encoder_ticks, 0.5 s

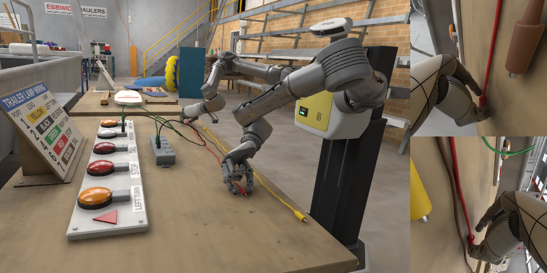R joints 85 74 -99 119 -148 92 -126, 576 -441 17, 2 -81 -59, 100 2 1, 15, tips 15 29 134, 16 73 135, 7 47 80, -11 44 71. L joints 96 57 -109 114 -139 95 -115, 595 349 12, 3 81 -59, -100 3 -1, 13, tips 15 -30 135, 16 -71 136, 7 -46 80, -11 -44 71. Torso joints 526. Base. Camera 909 984 370, -29 -91 -29, -96 28 5
3021,2886,924,3401,360,3096,611,15,15,29,134,16,73,135,7,47,80,-11,44,71,3138,2698,808,3346,461,3132,736,13,15,-30,135,16,-71,136,7,-46,80,-11,-44,71,526,0,0,2048

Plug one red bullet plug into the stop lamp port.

3016,2887,920,3401,348,3079,607,15,15,29,134,17,73,135,6,47,79,-11,44,71,3137,2698,808,3346,461,3131,736,11,15,-31,134,16,-70,136,7,-47,80,-11,-44,71,526,0,0,2048
